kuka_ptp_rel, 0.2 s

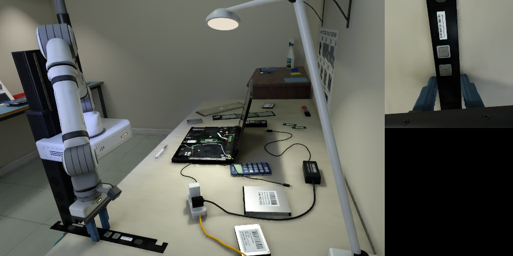R joints 45 48 96 0 36 -49, 466 -398 12, 0 0 -100, 8 -100 0, 35. Torso joints 454. Base. Camera 962 -798 505, -39 85 -35, 92 39 -9

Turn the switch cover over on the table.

PTP_REL {A1 0.08, A2 -0.02, A3 0.03, A4 0.00, A5 -0.01, A6 -0.08}
GRIP(33.0)
